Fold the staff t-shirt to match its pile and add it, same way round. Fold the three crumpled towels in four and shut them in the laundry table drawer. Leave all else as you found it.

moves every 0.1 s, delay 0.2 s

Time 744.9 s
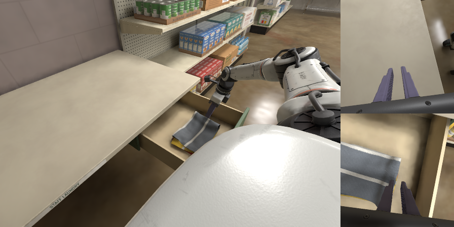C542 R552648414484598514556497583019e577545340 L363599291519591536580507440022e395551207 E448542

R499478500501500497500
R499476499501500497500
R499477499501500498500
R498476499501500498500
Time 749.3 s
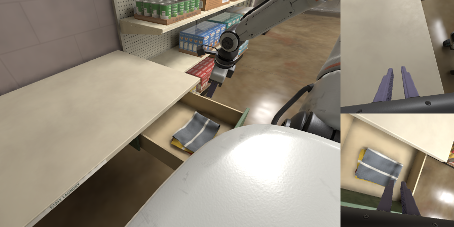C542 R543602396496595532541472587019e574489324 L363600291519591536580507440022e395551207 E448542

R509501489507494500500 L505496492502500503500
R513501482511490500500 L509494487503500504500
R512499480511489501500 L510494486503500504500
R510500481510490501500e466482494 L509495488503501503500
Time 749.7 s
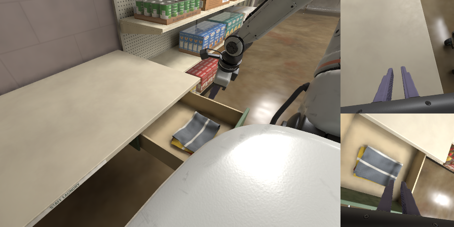C542 R546602391493591540533464587019e567482321 L365598288516591539580511441041e393554199 E448542

R510501482510490501500e472489498 L510496488502501503500
R514500482512489500500e489496499 L510494486503500504500
R515500479513488500500e500501501 L512493484503500505500
R515499479514488500500e507506504 L512493484503500505500
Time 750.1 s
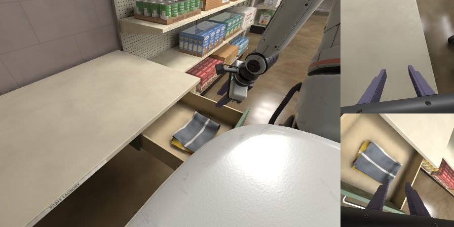C542 R552602383485584553520450584044e557476319 L370596282510590543579519441060e391558188 E448542

R513500479514488501500 L512493485503500504500
R513500478513488501500 L512493485503500504500
R514503479513488500500 L512493485503501504500
R514509481514488500500 L511494485503501504500
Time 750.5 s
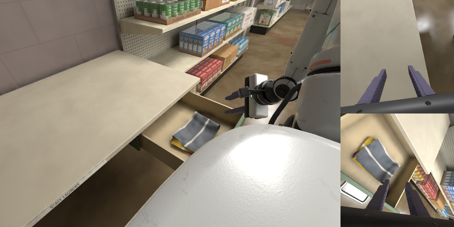C542 R558602373474571565505434575044e563480321 L375593275503588547577528443060e391560176 E448542

R515514483514488500500 L511493485503500504500
R515515483513488501500 L512493484503500505500
R515514483513488501500 L511493484503500505500
R515514482513488500500 L511493485503500504500
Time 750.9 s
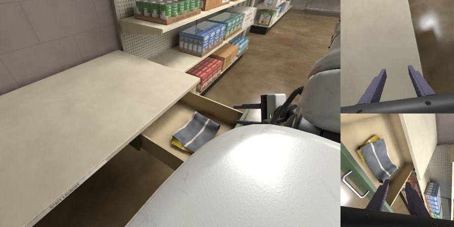C542 R564607364461557572493420559044e577496328 L380590268496586551574537444060e392560165 E448542

R515515482513488500500 L512494485503500504500
R515515482514489500500 L511493485503500505500
R516514481514489500500 L511493484503500505500
R516514481513488500500 L512493485503500504500
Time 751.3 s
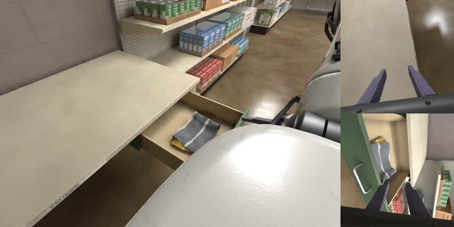C542 R571614356447542574484410539044e586518332 L385586261490582556571545446060e395559154 E448542

R513520485510491500500 L512493485503501504500
R508530492505496500500 L511493485503500505500
R506537498 L511493484503500505500
R505539500 L511493484503500504500
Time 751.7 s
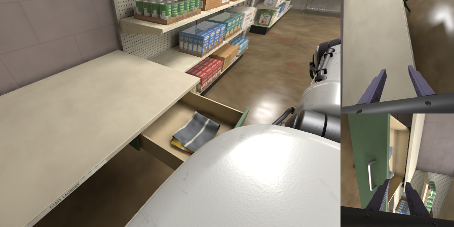C542 R577623349437531571480405523044e590540332 L390583254483578560568553449060e398556144 E448542

R505539500 L511492484503500504500
R506539499 L511493485503500505500
R505530499 L509495488503500504500
R502514500
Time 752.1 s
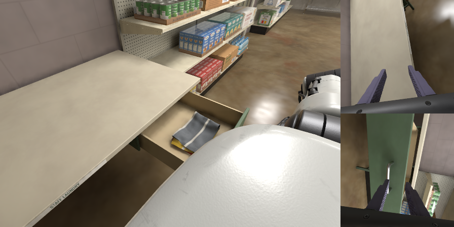C542 R579640349437530571480405523044e591557328 L395580247478574563564560452060e404549132 E448542

L501499499
hold
L500500500
R499500501500500500486
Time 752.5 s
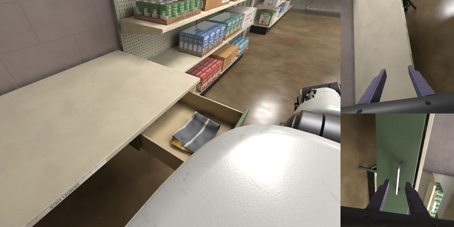C542 R580644349438531572480405523044e591560327 L396579246477573565563562453060e406547129 E448542

R498501502
R497502504
R497502504
R496501504
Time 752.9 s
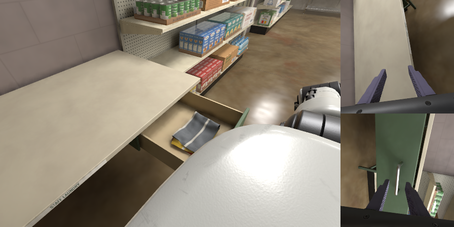C542 R579644350438531572480405523044e590560327 L396579246477573565563562453060e406547129 E448542

R496501504
R497502504
R497502504
R496502505
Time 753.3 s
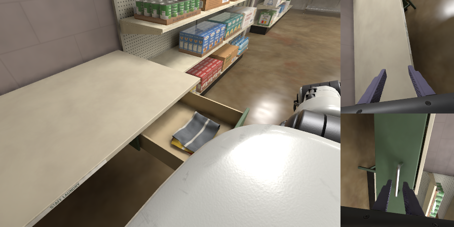C542 R577645352438531572480405523030e590559328 L396579246477573564563562453060e406547129 E448542

R496501505
R497501504
R497502504499500500500
R497502504
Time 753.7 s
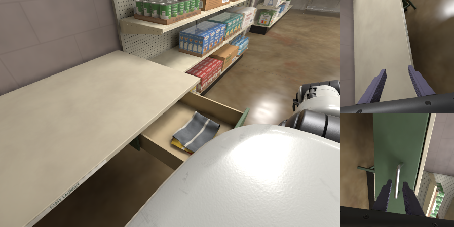C542 R576646354438531572480405523030e590559328 L396579246477573565563562453060e406547129 E448542

R497501504
R496502504
R496502504
R497502504
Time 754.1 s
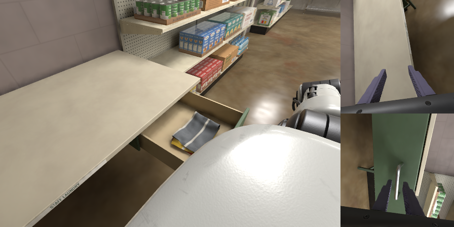C542 R574647356438531571480405524030e589558328 L396579246477573565563562453060e406547129 E448542

R497501504
R497502504
R497502504
R496502504
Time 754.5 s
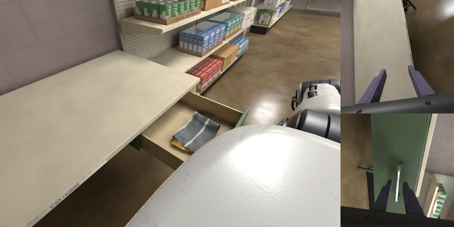C542 R573647358437531571480405524030e589558329 L396579246477573565563562453060e406547129 E448542

R497501503
hold
hold
R500500500500500500470
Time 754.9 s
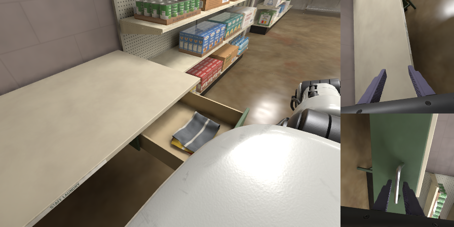C542 R572648359438531571480405524030e589558329 L396579246477573565563562453060e406547129 E448542

hold
hold
hold
hold
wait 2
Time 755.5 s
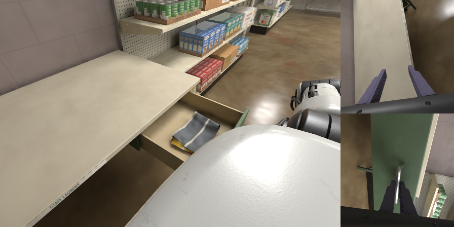C542 R572648359438531571479405523012e589558329 L396579246477573565563562453060e406547129 E448542

hold
R499500501
R496500504
R492499507
R488499509
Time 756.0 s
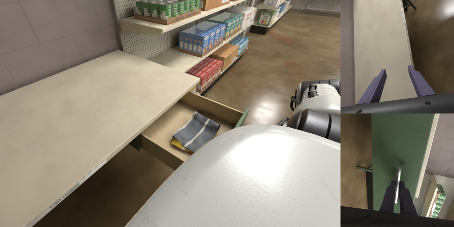C542 R572648359437531572478405522011e589559329 L396579246477573565563562453060e406547129 E448542

R484499512
R483499514
R481499514
R479499517
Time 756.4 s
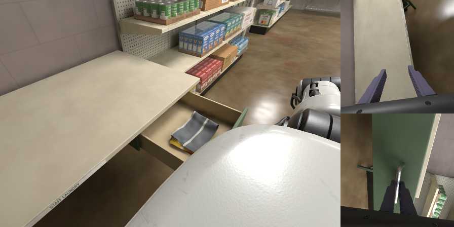C542 R569648361438532572477405523011e588556330 L396579246477573565563562453060e405547129 E448542

R475499519
R474499520
R474499520
R474499520
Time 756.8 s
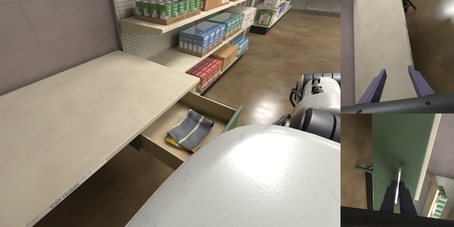C542 R563648366438532572477405523011e588554332 L396579246477573565563562453060e406547130 E448542

R474499521
R474499521
R475499521
R475499520
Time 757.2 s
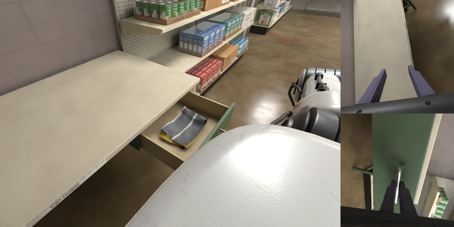C542 R555648372438532572477405522011e587552333 L396579246477573565563562453060e406547130 E448542

R475499521
R474499521
R474499521
R475499521
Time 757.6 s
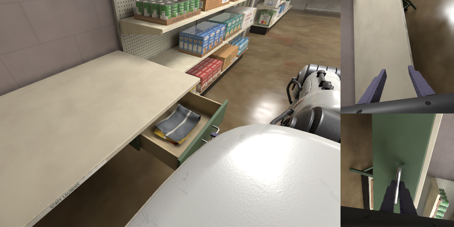C542 R547648378438532571477405522011e586551334 L396579246477573565563562453060e406547130 E448542

R475498521
R475498521
R475498521
R475498521
